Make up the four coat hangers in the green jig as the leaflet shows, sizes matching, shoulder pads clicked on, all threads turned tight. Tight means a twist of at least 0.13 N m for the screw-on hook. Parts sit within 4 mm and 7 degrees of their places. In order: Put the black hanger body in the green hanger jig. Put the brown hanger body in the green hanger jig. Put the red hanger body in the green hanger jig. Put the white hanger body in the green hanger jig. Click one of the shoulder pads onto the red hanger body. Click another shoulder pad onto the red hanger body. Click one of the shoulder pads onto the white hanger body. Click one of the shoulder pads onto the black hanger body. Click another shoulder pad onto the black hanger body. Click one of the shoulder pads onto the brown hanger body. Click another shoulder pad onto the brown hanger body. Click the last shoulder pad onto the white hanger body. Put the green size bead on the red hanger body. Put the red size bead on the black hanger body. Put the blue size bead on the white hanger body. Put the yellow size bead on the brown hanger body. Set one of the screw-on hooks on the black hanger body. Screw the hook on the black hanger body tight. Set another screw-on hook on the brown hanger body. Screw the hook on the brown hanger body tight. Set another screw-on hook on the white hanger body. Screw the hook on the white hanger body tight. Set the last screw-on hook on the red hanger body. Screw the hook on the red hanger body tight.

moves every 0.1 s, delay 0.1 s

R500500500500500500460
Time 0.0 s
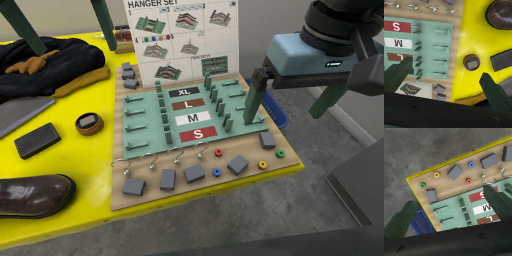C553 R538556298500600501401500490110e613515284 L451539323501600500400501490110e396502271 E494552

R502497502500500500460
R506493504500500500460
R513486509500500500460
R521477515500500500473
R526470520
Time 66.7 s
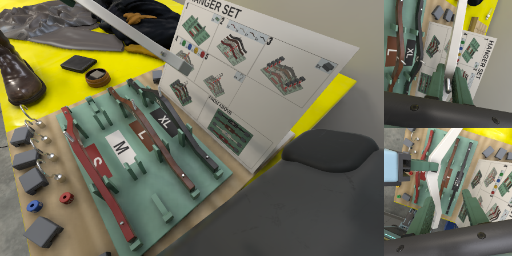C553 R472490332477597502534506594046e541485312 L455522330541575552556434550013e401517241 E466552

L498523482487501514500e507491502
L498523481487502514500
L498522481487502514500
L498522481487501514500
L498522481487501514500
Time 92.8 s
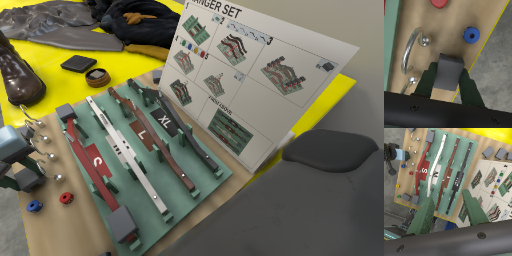C553 R472490332477597502534506594046e541485312 L409594288500600500432500427036e380531216 E466552

L500452500
L502452500
L510459499499501499500
L521469498
L534482497500502500500e508486509
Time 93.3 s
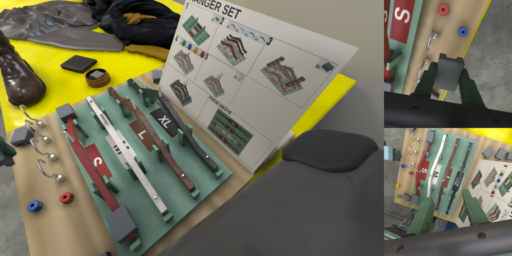C553 R472490332477597502534506594046e541485312 L412571288501600500432500427036e381521216 E466552

L544493496500503501500e509489512
L550499495500503500500e511493517
L551500495500503500500e513493519
L551500495500503500500e515493521
L551501495500503499500e517493522
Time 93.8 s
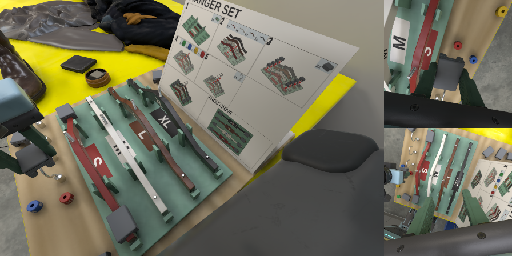C553 R472490332477597502534506594046e541485312 L439567285499600500428499431036e389514226 E466552

L551501495500503499500
L551500495500503500500
L551500495500504500500
L550501495
L544505496500503499500
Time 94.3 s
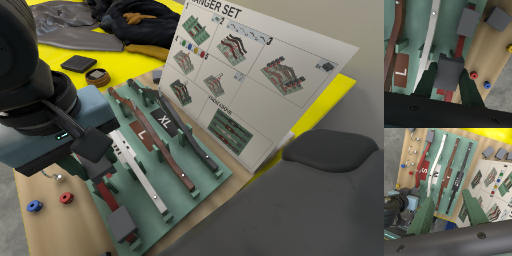C553 R472490332477597502534506594046e541485312 L467568281500600499424499435036e402511239 E466552

L537511497e523498519
L524522498500502500500
L512528499
L504526499
L500518500
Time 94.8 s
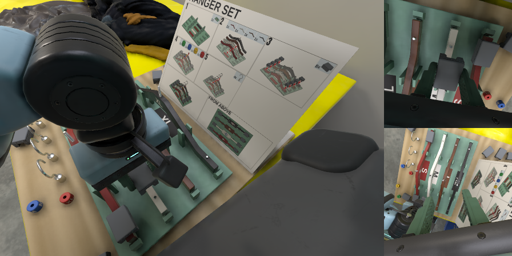C553 R472490332477597502534506594046e541485312 L478578280500600499422499438036e409513246 E466552

L500509500
hold
hold
hold
L503505496
L507510491
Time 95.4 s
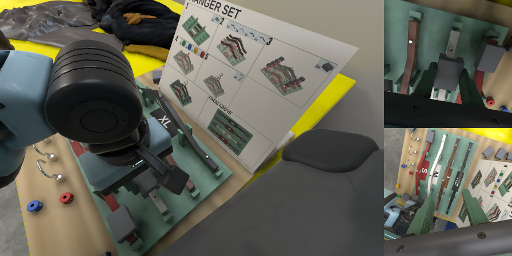C553 R472490332477597502534506594046e541485312 L478581280500600499422500437036e409516247 E466552

L509514488501499500500
L509514489
L506514493
L502513497
L500512500
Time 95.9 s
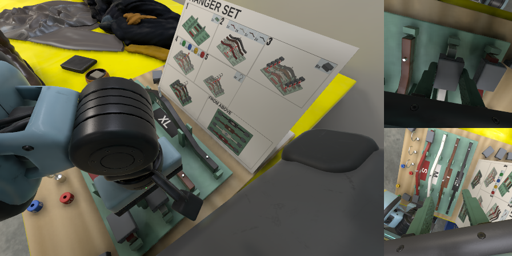C553 R472490332477597502534506594046e541486312 L482588275500600500422500437036e410518249 E466552

L500511500
L500509500e501501501
L500511501
hold
hold
